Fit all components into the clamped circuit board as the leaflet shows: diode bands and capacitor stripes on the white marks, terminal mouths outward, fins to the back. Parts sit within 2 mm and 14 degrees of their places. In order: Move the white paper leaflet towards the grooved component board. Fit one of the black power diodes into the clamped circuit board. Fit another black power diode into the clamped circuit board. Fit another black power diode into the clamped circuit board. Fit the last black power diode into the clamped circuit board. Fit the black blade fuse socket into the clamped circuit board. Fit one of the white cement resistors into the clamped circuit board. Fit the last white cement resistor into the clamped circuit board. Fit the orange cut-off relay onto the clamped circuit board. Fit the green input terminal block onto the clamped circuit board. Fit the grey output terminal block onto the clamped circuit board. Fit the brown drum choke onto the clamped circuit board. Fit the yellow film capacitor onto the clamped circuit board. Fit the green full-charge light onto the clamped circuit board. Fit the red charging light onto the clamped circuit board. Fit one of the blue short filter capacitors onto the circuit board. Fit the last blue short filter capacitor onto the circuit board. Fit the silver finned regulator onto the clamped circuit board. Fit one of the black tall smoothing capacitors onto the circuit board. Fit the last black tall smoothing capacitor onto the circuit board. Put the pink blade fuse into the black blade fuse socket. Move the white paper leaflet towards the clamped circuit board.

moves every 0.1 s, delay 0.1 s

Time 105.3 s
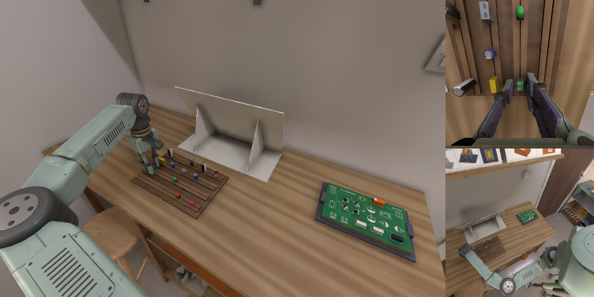C538 R436620382500600500448500415024e425568292

hold
hold
hold
hold
hold
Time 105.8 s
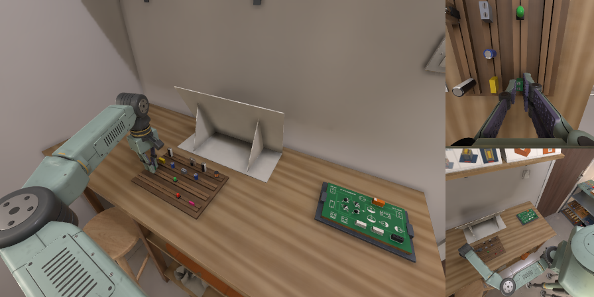C538 R436620382500600500448500415011e425568292

hold
hold
hold
R500490500
R503480498
R515476491500504500500
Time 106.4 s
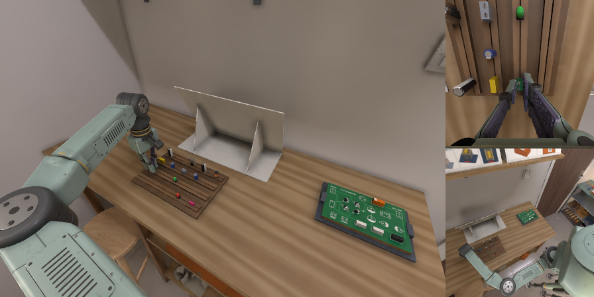C538 R436619382500600500448500415011e425567292

R530480482500509500500
R541487476499513500500
R546493473499514500500
R551497473499515499500
R551499474499515499500
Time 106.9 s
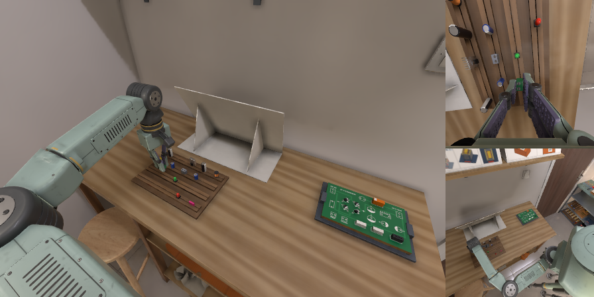C538 R452610373499600500434500424011e423563288

R552500476499516499500
R552500478500515499500
R554500479500515499500
R554500481499515499500
R556500483499516500500
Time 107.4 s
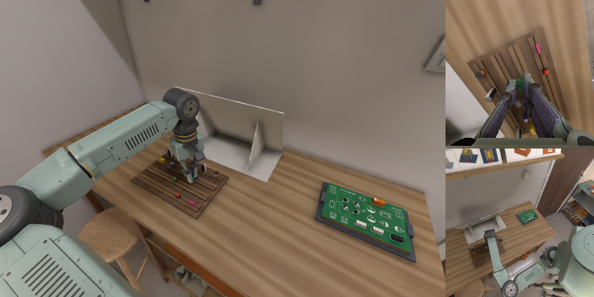C538 R479610360499600501416500445011e424562289

R555500485499516500500
R555500486500516499500
R555500487500516499500
R556500489500516499500e527501532
R557500492500516500500e531502534
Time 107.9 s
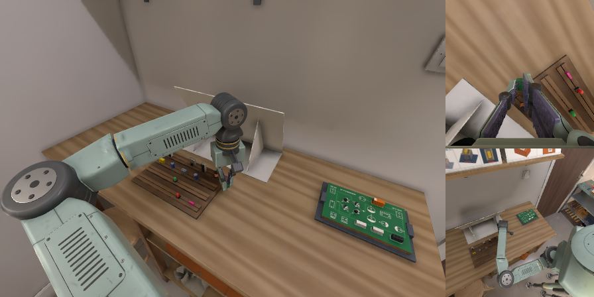C538 R508610352500600500404500472011e434561302

R557500494500516500500e536500534
R555500495500515500500e538497531
R556500497500515499500
R558500499500516499500
R556501501500515499500
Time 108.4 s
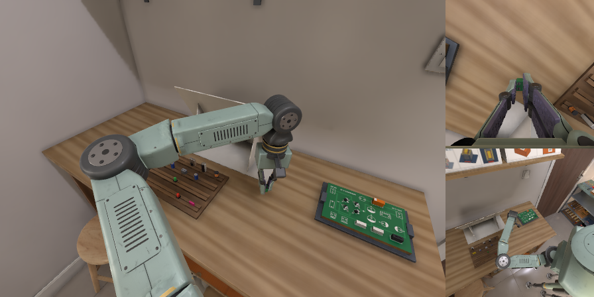C538 R538610349499600500400499500011e453560320

R557501502500516499500
R557501504500515499500
R557501506501515499500
R556502507501515499500
R555504509501515500500
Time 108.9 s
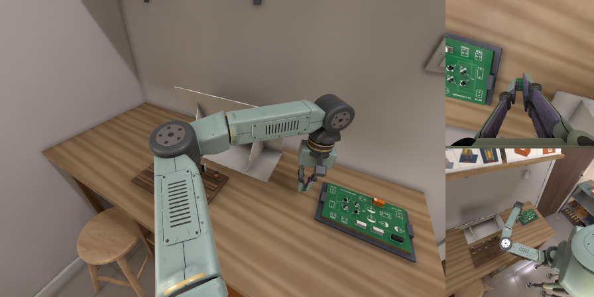C538 R568610351500600499404500528011e480560332

R551506510501513500500
R543508509501511499500
R530510507501508499500
R517511505501505499500
R506507503
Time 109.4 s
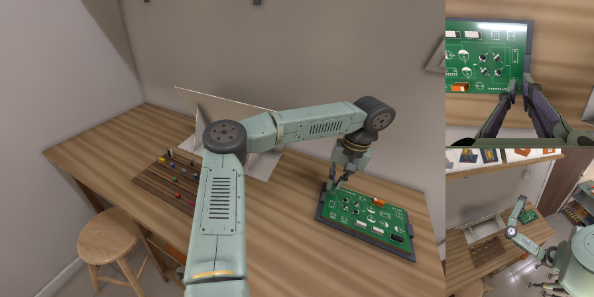C538 R592613355499600500412499548011e505562335

hold
hold
R500500500
hold
R500503501
R500505501
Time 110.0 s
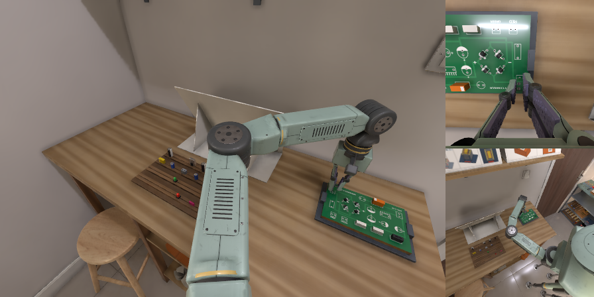C538 R594615355500600500413500550011e506563335

R500506500
R500505500
R500503500
hold
hold
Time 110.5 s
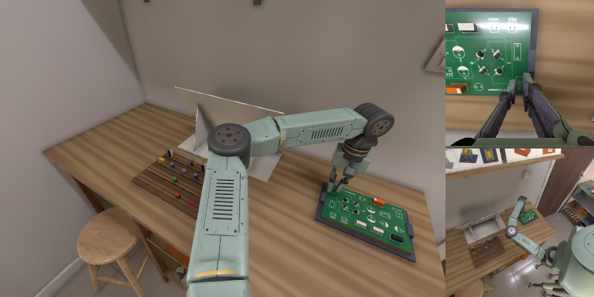C538 R594618356500600500413500550011e506564335

R500501500
R500503500
R500504500
R500503500
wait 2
R500502500500500500510
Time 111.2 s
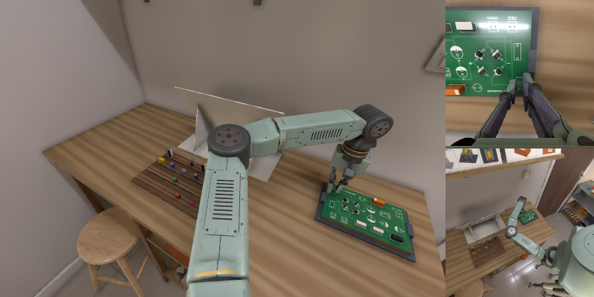C538 R594619356500600500413500550011e506564335

R500502500500500500509
R500501500
hold
R500494500
R500485500
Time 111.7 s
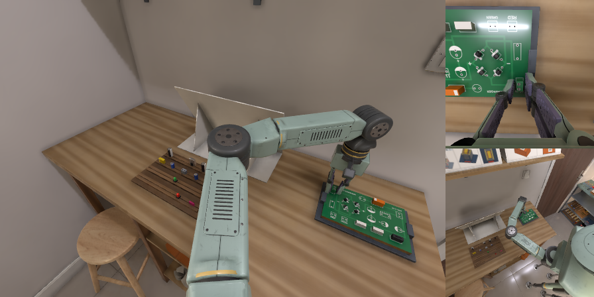C538 R594619355500600500413500550020e506564335

R498473499
R494461498500498500500
R481462495500494500503
R465475490500489500500
R452490488499485500500
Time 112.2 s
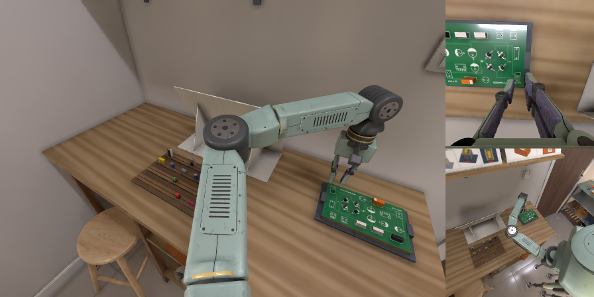C538 R590604354500600501411500546020e503557334

R447497488499483500500
R446500490499482500500
R445501491499482501500
R445501494499482501500
R444501496499481501500
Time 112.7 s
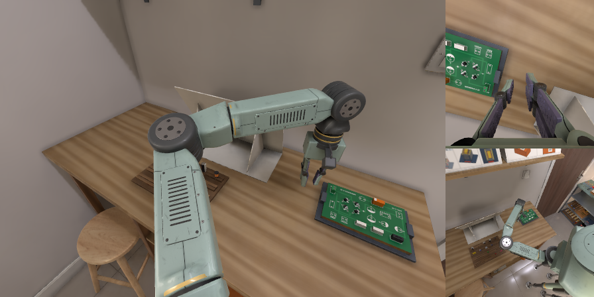C538 R564602349501600501402500519023e476555330

R444501499499481500500
R445500501499481500500
R445500504499481501500
R446501506499482501500
R445501509500481501500
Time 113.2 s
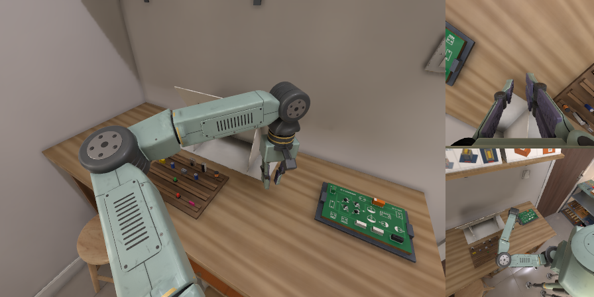C538 R535602348501600500401501485023e451555317

R447500512500481500500
R449500514500482500500
R449500517499482501500
R450501519499482501500
R450501521500482500500
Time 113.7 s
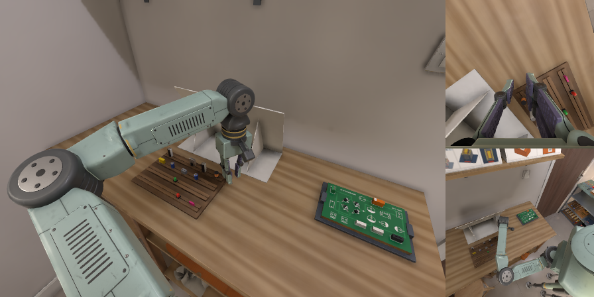C538 R507602355500600500412500452023e434557302

R450503523500482500500
R452504525500482501500
R453507527500482501500
R456511528501483501500
R461516527501485501500
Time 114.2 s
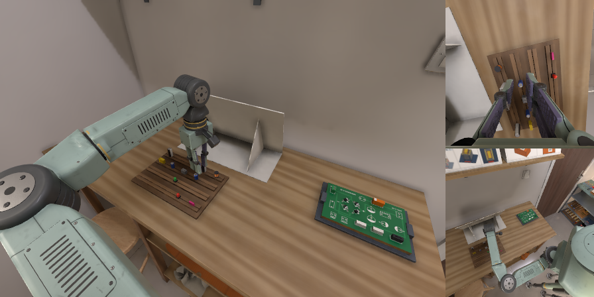C538 R481604367501600499433500426023e429558295

R468522524501488501500
R478523517501492501500
R489521509
R498513503501499500500
R501506501
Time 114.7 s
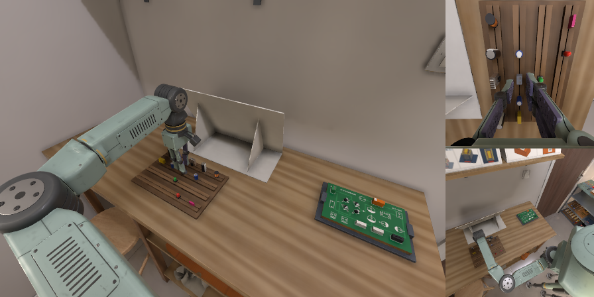C538 R466614377500600500448500415023e428563296

hold
R500500500
hold
R500504500
R500510500
R500512500
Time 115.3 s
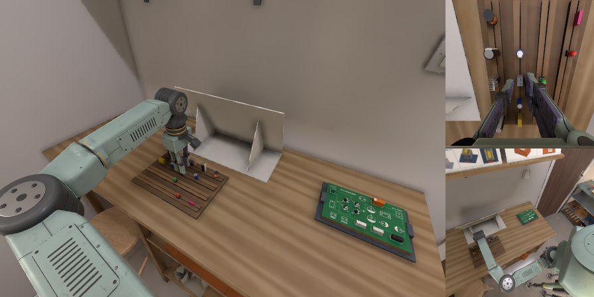C538 R466616378500600500448500415023e428564296

R500510500
R500506500
R500503500
hold
R500500500500500500477
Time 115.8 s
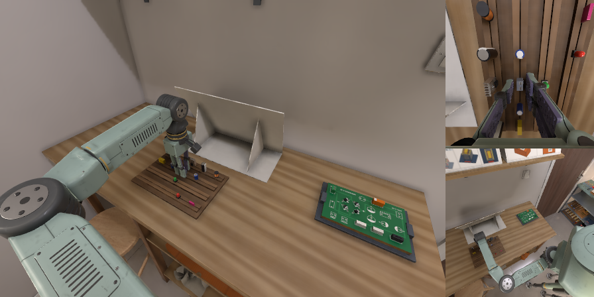C538 R466620378500600500448500415023e428566296

hold
hold
hold
hold
hold
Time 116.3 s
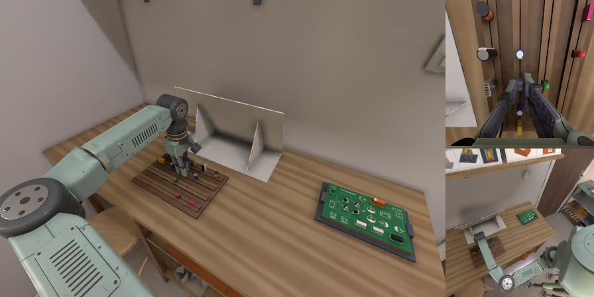C538 R466620378500600500448500415012e428566296

hold
hold
hold
hold
R500490500
R503479499
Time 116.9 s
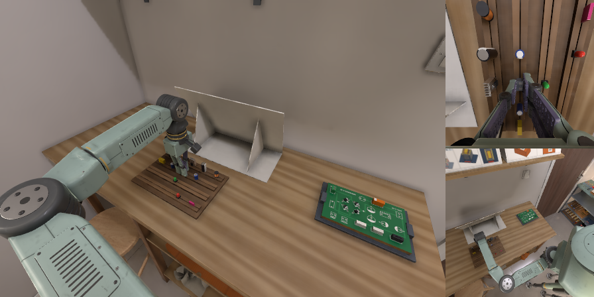C538 R466620378500600500448500415011e428566296

R514472493500504500500e503489502
R527473486499508500500
R539482480499511500500
R548490477500513500500
R552497476500514500500
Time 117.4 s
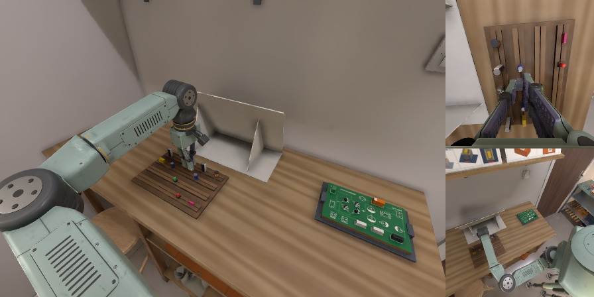C538 R476608373500600500440500420011e429561296

R553499476499515500500
R552500477499515500500
R552500478499514499500
R552500479500514499500
R553500479500515499500
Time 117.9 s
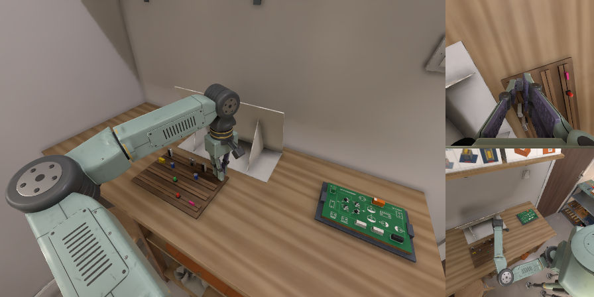C538 R503608360499600500421500438011e435559303

R554500480500515500500
R554500481499514500500
R554500483499514499500
R554500483500515499500
R555500484500515499500
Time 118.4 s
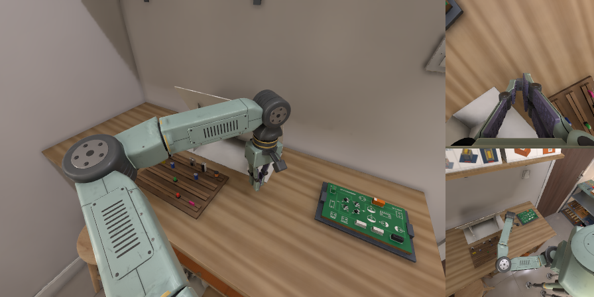C538 R531608350499600500408499461011e449557316

R555500485500514499500
R554500486500514499500
R554500486500515500500
R555500487500515500500
R556500488500515499500
